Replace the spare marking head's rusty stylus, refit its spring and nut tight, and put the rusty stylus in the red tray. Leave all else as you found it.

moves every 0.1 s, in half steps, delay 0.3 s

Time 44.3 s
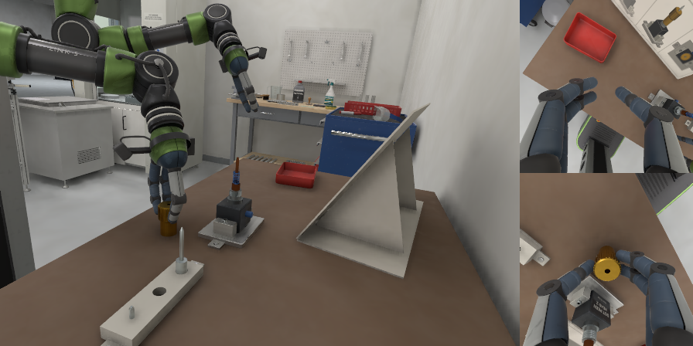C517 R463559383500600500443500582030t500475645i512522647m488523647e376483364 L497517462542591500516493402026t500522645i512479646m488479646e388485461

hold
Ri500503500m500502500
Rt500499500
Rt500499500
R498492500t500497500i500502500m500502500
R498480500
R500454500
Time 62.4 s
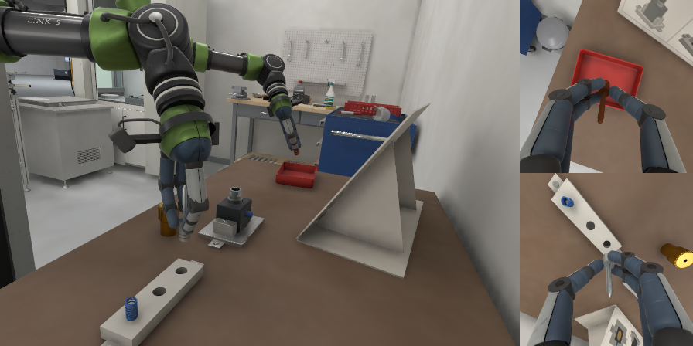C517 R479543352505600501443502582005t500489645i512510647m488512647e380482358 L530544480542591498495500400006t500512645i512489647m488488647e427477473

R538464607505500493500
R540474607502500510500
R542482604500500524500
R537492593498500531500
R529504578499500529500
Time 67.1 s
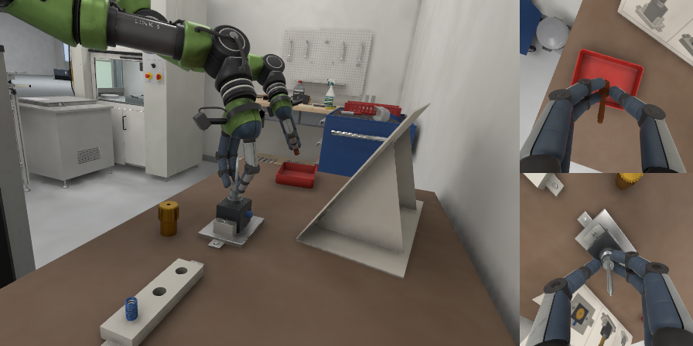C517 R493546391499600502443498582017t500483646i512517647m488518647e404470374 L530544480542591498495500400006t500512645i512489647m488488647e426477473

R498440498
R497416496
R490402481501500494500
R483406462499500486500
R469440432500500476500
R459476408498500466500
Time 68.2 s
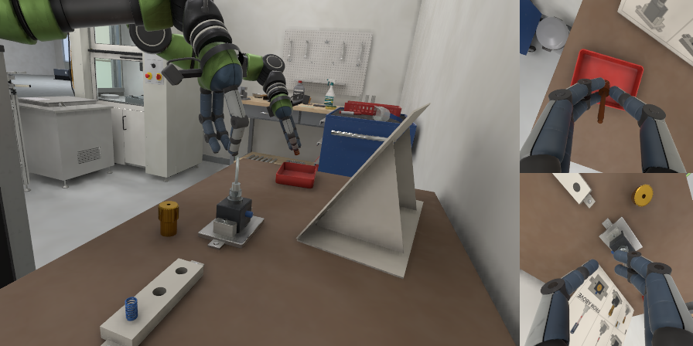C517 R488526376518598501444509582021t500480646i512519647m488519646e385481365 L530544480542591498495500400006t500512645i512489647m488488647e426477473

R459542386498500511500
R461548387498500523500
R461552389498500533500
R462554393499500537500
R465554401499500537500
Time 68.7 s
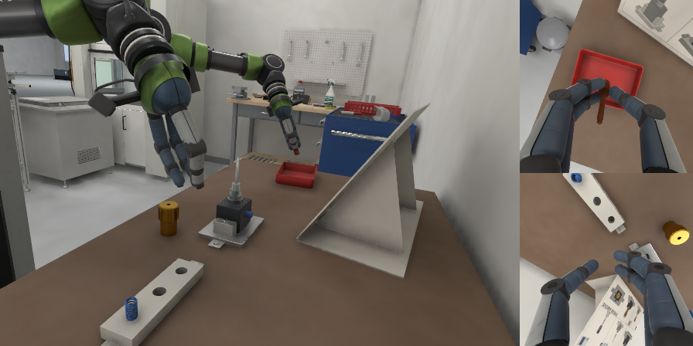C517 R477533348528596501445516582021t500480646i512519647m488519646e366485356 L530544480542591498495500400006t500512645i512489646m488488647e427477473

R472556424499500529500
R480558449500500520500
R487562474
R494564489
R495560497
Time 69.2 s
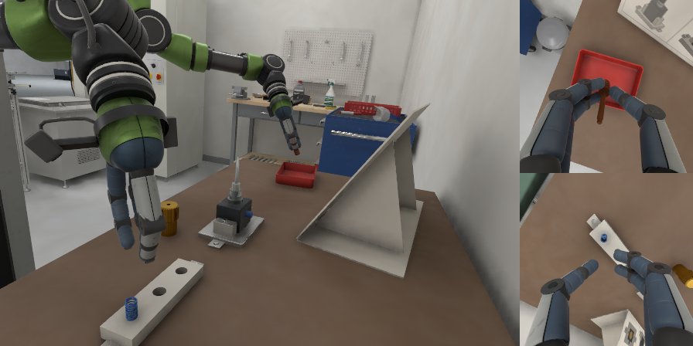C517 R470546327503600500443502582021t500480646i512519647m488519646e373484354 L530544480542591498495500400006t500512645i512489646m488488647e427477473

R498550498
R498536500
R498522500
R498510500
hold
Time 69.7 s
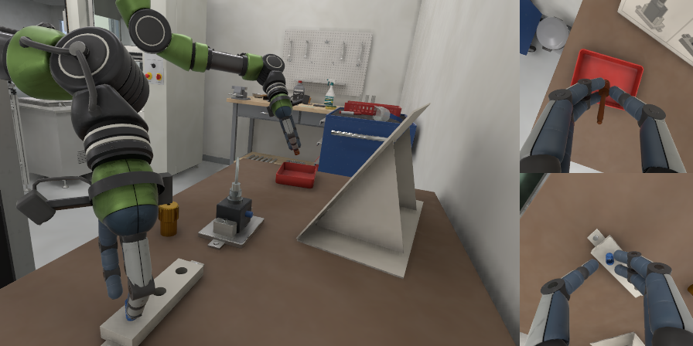C517 R469559324500600500443500582021t500480646i512519647m488519646e376483353 L530544480542591498495500400006t500512645i512489646m488488647e427477473

R498500498
hold
hold
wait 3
R498498500500502500500t500505500i500494500m500496500
Lm500505498
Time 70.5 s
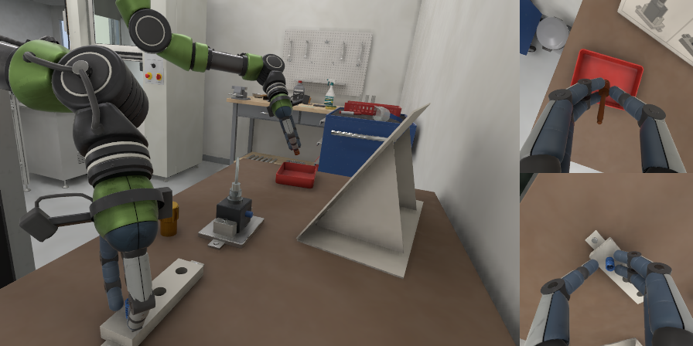C517 R469561324500600500443500582021t500480646i512519647m488519646e376483353 L530544480542591498495500400006t500512645i512489646m488488647e427477473

Rt500505500i500494500m500496500
Rt500505500i500494500m500496500
Rt500505500i500494500m500496500
Rt500505500i500494499m500496500
Rt500505500i500494499m500496500
Rt500501500i500498500m500500501
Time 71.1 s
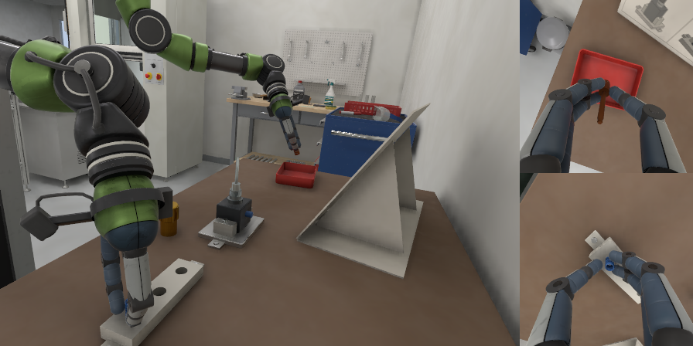C517 R469561325500600500443500582008t500487646i512511647m488514646e376483353 L530544480542591498495500400006t500512645i512489646m488488647e427477473

Rt500503498i500498499m500498499
R498498500m500497498
R498490500t500505498i500498499m500495498
R498478500t500504499
R498464498
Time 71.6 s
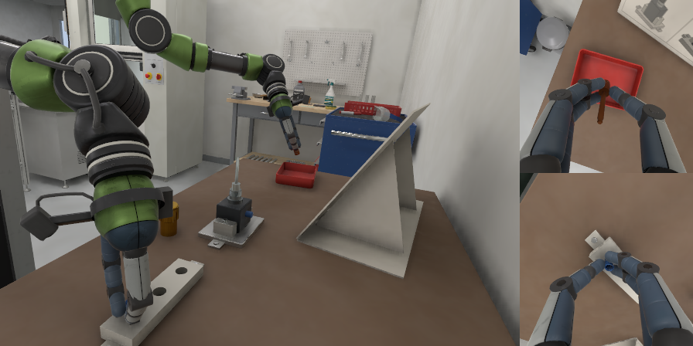C517 R469561325500600500443500582001t500491645i512506646m488512647e376483353 L530544480542591498495500400006t500512645i512489646m488488647e427477473

R498452498m500496499
R498430498
R499410504
R505402528501500492500
R516406554501500482500
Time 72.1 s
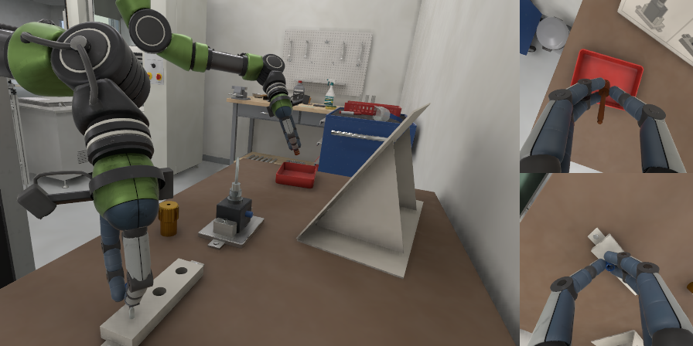C517 R469553325500600500443500582000t500491645i512505646m488512647e374483353 L530544480542591498495500400006t500512645i512489646m488488647e427477473

R523422581503500471500
R530434596504498465500
R531444604504498465500
R534448608504498467500
R536454609504500477500
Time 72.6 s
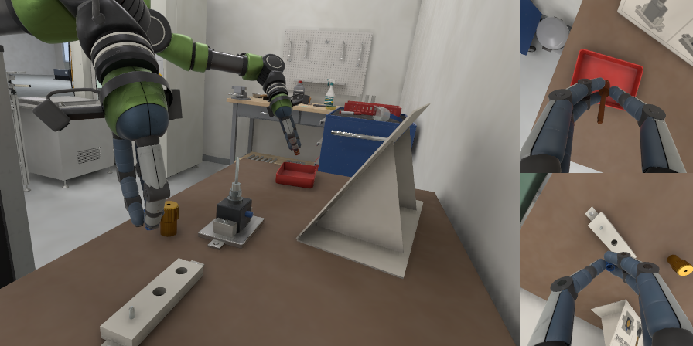C517 R473534337515599501444508582000t500491645i512505646m488512647e368484356 L530544480542591498495500400006t500512645i512489646m488488647e427477473

R539460611504500489500
R541466612503500506500
R543472614503500518500
R543478614501500530500
R543482612501500538500
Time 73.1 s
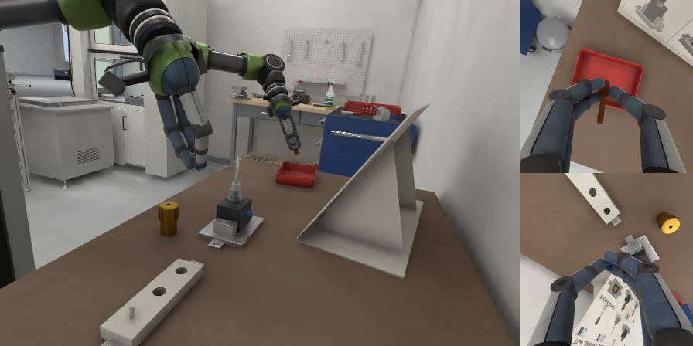C517 R482524362529596502445515582000t500492645i512505646m488512647e372484359 L530544480542591498495500400006t500512645i512489646m488488647e427477473

R540486605501500540500
R535492591501500536500
R521510561500500524500
R510524533501498514500
R500530510
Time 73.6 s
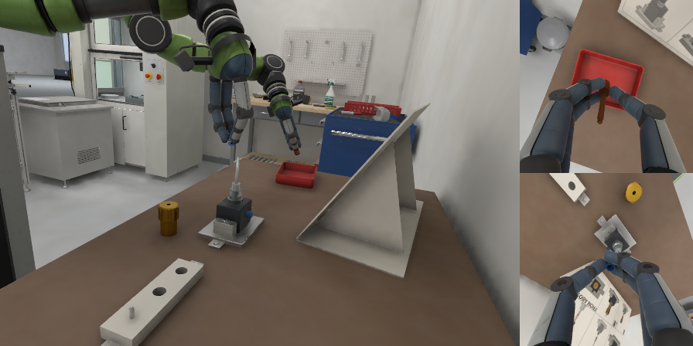C517 R492521386503600503444500583000t500492645i512505646m488512647e398474371 L530545480542591498495500400006t500512645i512489646m488488647e427477473

R496522501
R498512498
R498504498
hold
hold
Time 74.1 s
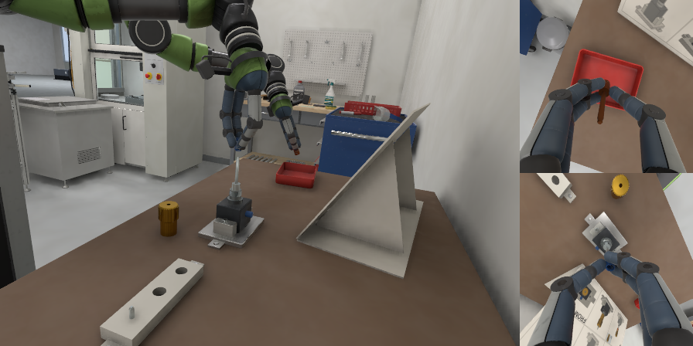C517 R493526390497600503443496582000t500492645i512505646m488512647e403471373 L530544480542591498495500400006t500512645i512489646m488488647e426477473

hold
hold
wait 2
R498504498
R498510498502500498500
R498516498
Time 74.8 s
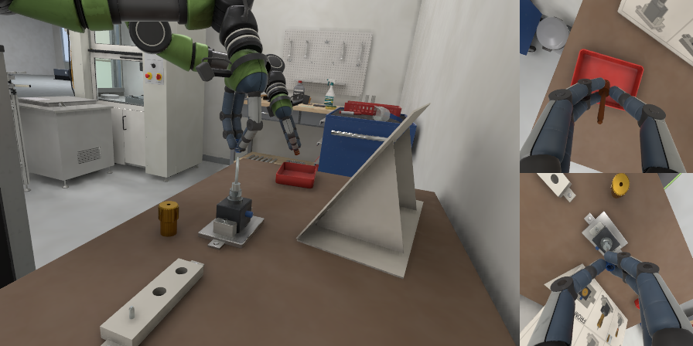C517 R493526390497600503443496582000t500492645i512505646m488512647e403471373 L530544480542591498495500400006t500512645i512489646m488488647e426477473

R495522497
R495526497
R496530499
R498534498
R498538498
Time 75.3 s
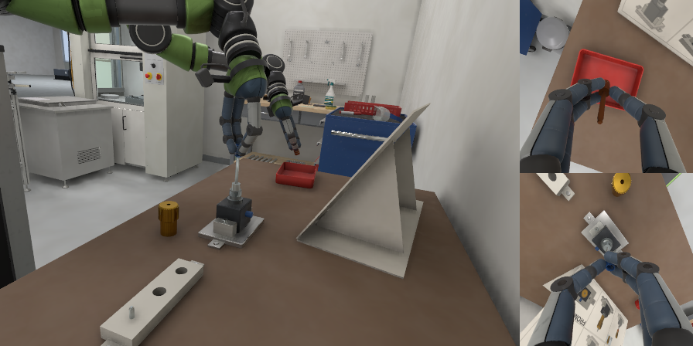C517 R493529390498600504443496582000t500492645i512505646m488512647e403471373 L530545480542591498495500400006t500512645i512489646m488488647e426477473

R498538498
R498536498
R498526498t500502499i500500501m500495498
R496516499
hold
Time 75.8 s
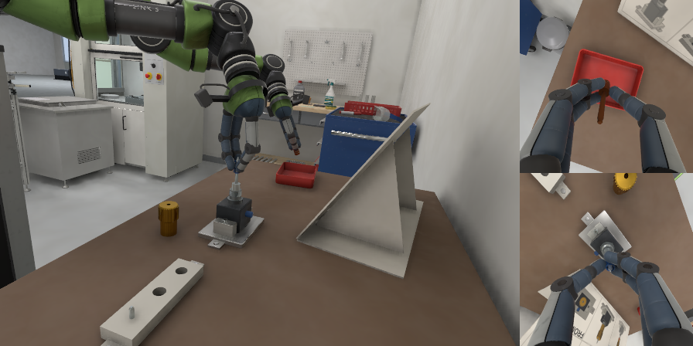C517 R493538390498600504443496582000t500492645i512505646m488512647e403471373 L530544480542591498495500400006t500512645i512489646m488488647e426477473

hold
R498500498
hold
hold
Rt500502500m500497499
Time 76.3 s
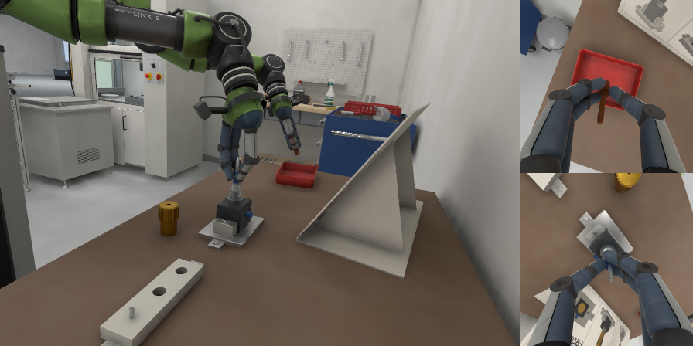C517 R493541390498600504443496582000t500491645i512506647m488512647e404471373 L530544480542591498495500400006t500512645i512489646m488488647e426477473

Rt500501500m500499500
Rt500499500i500501500m500501500
Rt500498500i500503500m500502500
Rt500496500i500504500m500503500
Rt500495500i500505500m500504500
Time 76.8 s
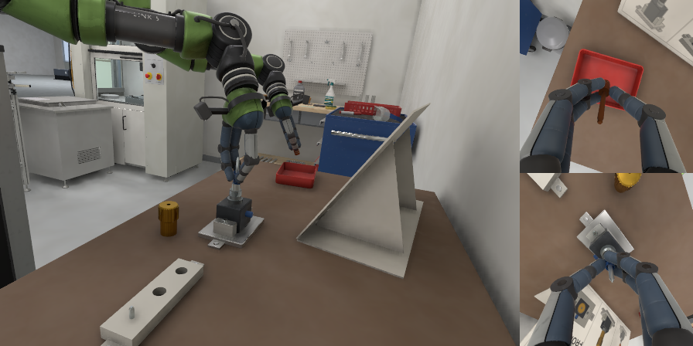C517 R493541390498600504443496582001t500491646i512505647m488512647e404471373 L530544480542591498495500400006t500512645i512489646m488488647e426477473

Rt500495500i500509500m500505500
Ri500507500
Rt500498500
Rm500499500
R498496498t500496500i500504500m500501500
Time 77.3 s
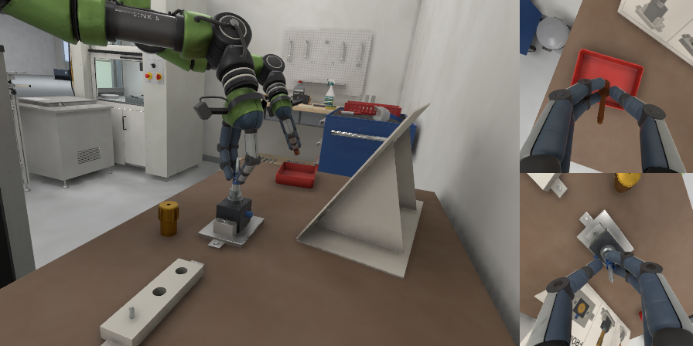C517 R493541390498600504443496582013t500485646i512513647m488517647e404471373 L530544480542591498495500400006t500512645i512489646m488488647e426477473

R498484498t500487500i500512500m500509500
R498468498t500483500i500517500m500515500
R496440499
R491418498500500498500
R466422492502502487500
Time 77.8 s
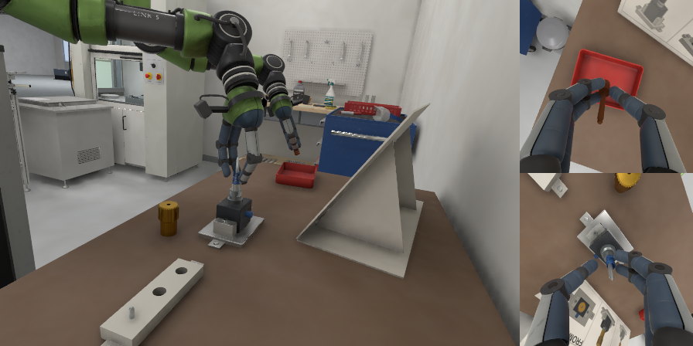C517 R493539390498600504443496582035t500473646i512525647m488525647e403471373 L530544480542591498495500400006t500512645i512489646m488488647e426477473

R436444483502502475500
R406482475501500473500
R391514469500500478500
R389546470497500496500
R395566472495500515500
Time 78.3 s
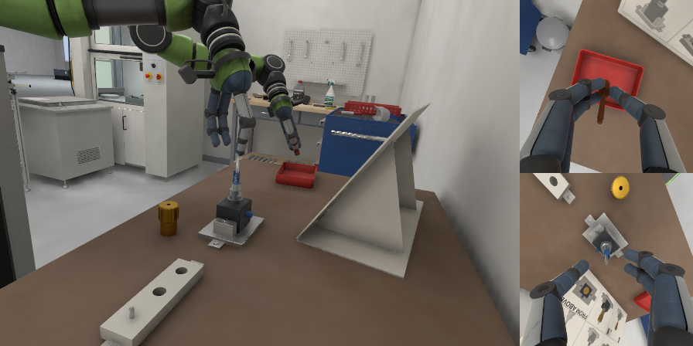C517 R485526388510599504444502583050t500466646i512533647m488533647e389479369 L530545480542591498495500400006t500512645i512489646m488488647e426477473

R421580478492500524500
R444586484494500521500
R470578491496500513500
R483562495
R491542498500500502500
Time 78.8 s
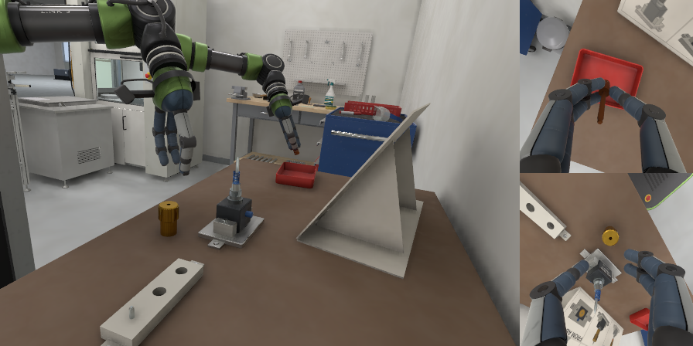C517 R466538383505600501443502582050t500466646i512533647m488533647e374483363 L530544480542591498495500400006t500512645i512489646m488488647e427477473

R495526497
R498512498
hold
hold
hold
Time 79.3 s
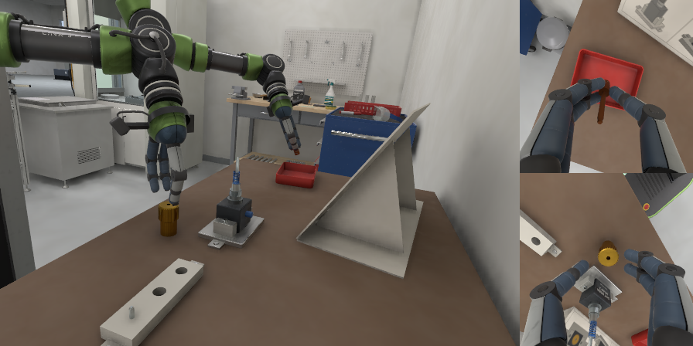C517 R463549382500600500443500582050t500466646i512533647m488533647e374483363 L530544480542591498495500400006t500512645i512489646m488488647e427477473

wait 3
R498506500
R498516500t500501500i500499500m500499500
R498528500t500505499i500496499m500496499
R498536500t500503500i500497500m500497500
R498536500t500506499i500495499m500495499
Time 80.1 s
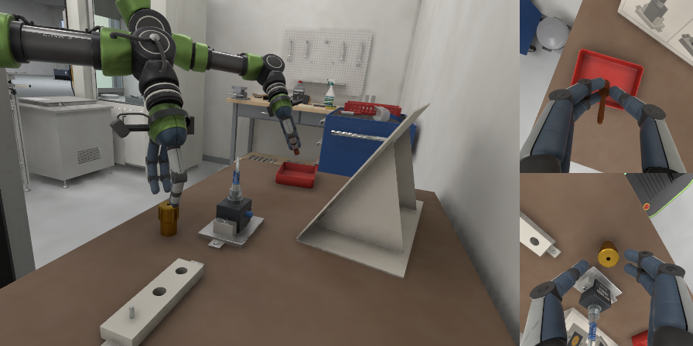C517 R463550382500600500443500582050t500466646i512533647m488533647e374483363 L530544480542591498495500400006t500512645i512489646m488488647e427477473

R498530500t500500501i500499500m500499500
R500522498t500499500
R498514498m500501500
hold
R498502498i500501500
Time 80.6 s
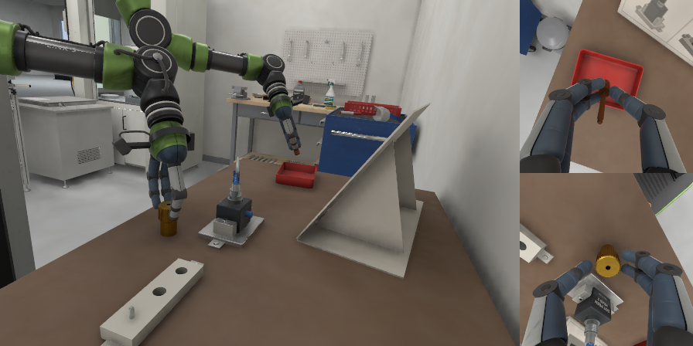C517 R463558383500600500443500582041t500471645i512529646m488529646e375483364 L530544480542591498495500400006t500512645i512489646m488488647e427477473

hold
Rt500505500i500495500m500495500
Ri500495500
hold
Rt500505500i500496500m500495500
Ri500496500m500500501
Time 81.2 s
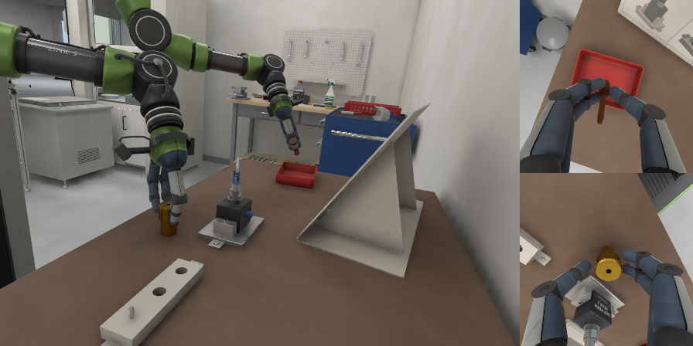C517 R463559382500600500443500582039t500471645i512528646m488527646e376483364 L530544480542591498495500400006t500512645i512489646m488488647e427477473

Rt500504500i500496500m500501500
Rt500502500i500499500m500497500
Rt500507498i500494498m500492498
Rt500512496i500490497m500488497
Rt500514494i500488496m500488496
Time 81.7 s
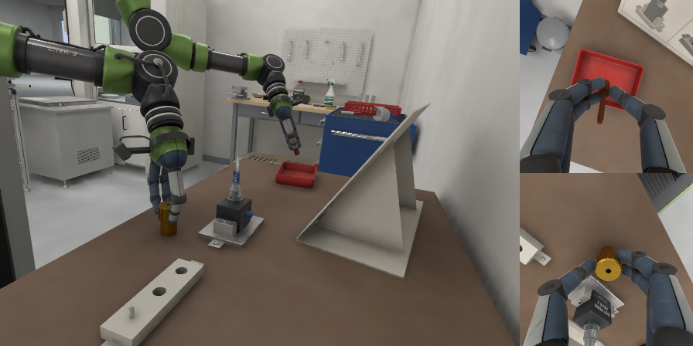C517 R463559383500600500443500582031t500477646i512524647m488525647e376483364 L530544480542591498495500400006t500512645i512489646m488488647e427477473

Rt500510497i500491498m500491498
hold
hold
R498484498
R498468498
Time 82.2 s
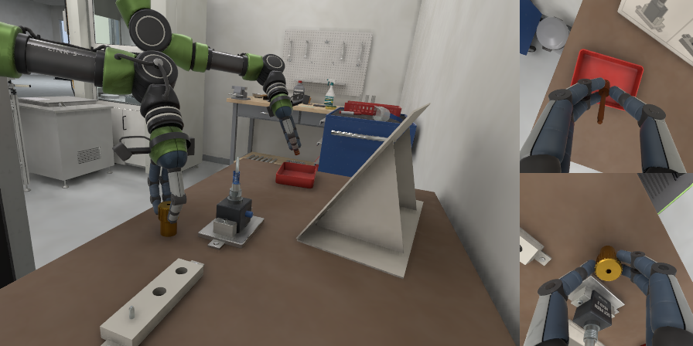C517 R463559382500600500443500582028t500478645i512522646m488524647e376483364 L530544480542591498495500400006t500512645i512489646m488488647e427477473

R498436500
R498406500
R498382500t500511496i500491497m500490497
R500372500t500513496i500489497m500489497
R511370502t500514495i500488496m500488496
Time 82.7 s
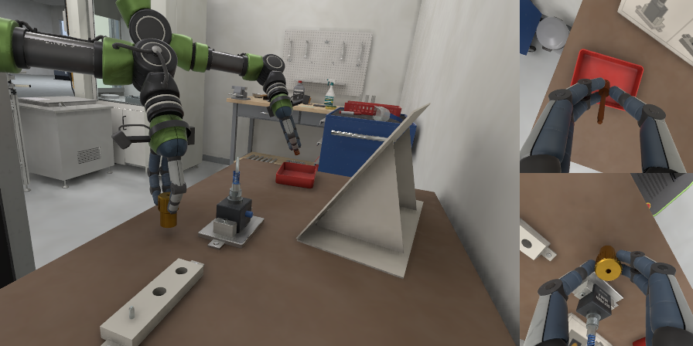C517 R464550383500600500443500582028t500478645i512522646m488523647e374483363 L530545480542591498495500400006t500512645i512489646m488488647e427477473

R530378509
R562402517
R592430526 Lt500496498i500504498m500506497
R614452532
R616470534
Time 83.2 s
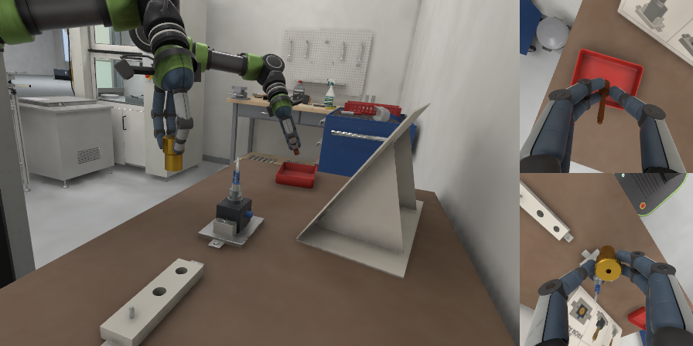C517 R469523384501600500443500582027t500478645i512522646m488523647e379482366 L530544480542591498495500400006t500512645i512489646m488488647e427477473

R592500526
R562530517
R528554507
R509562502
R498560498
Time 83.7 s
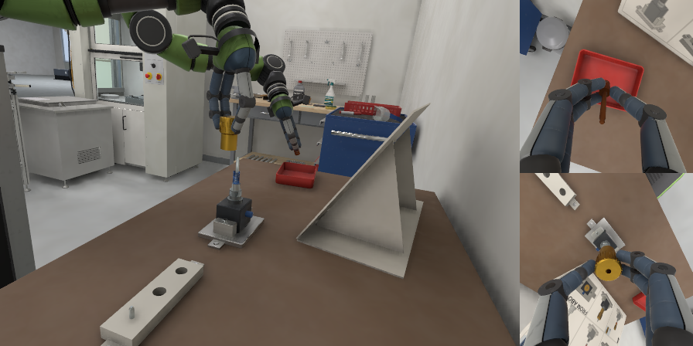C517 R491520390499600500443500582027t500478645i512522646m488523647e401473373 L531545480542591498495500400006t500513645i512490646m488489646e426477473

R496550499
R498536498
R498522500 Lm500504499
hold
R496502499
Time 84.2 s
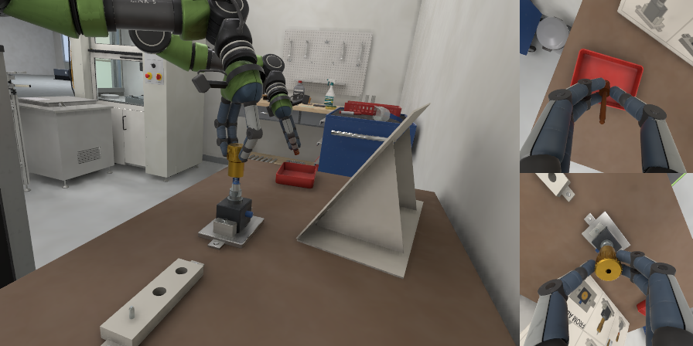C517 R493532391500600500443500582027t500478645i512522646m488523647e402472374 L530544480542591498495500400006t500513645i512490646m488489646e426477473

hold
hold
hold
hold
hold
